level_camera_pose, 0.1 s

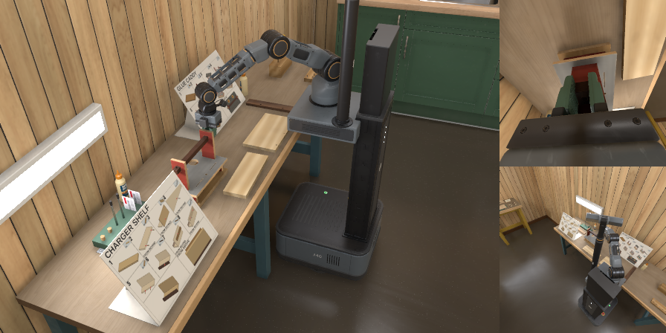R -217 1128 1693, 0 100 -1, 91 0 -42, 19. Base. Camera 1305, -3 61 79, 100 5 0
R446782673500600499591500458019 B500500500

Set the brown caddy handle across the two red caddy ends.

R445782673500600498591499458000
